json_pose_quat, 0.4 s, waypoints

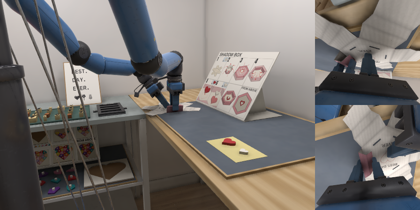R 599 -129 33, 6 5 -100, 75 66 8, 29. L 639 -67 27, 21 -54 -82, 93 36 0, 0. Base. Camera -394 -588 307, 85 47 -23, 48 -88 -4
{"right": {"position": [0.599, -0.129, 0.033], "rotation": [0.015, 0.411, 0.911, 0.036], "gripper": 0.029}, "left": {"position": [0.639, -0.067, 0.027], "rotation": [0.251, 0.540, 0.785, -0.171], "gripper": 0.000}, "base": [0.000, 0.000, 0.000]}

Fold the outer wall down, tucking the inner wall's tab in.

{"right": {"position": [0.602, -0.129, 0.033], "rotation": [0.010, 0.412, 0.911, 0.023], "gripper": 0.028}, "left": {"position": [0.640, -0.067, 0.020], "rotation": [0.249, 0.541, 0.785, -0.169]}}
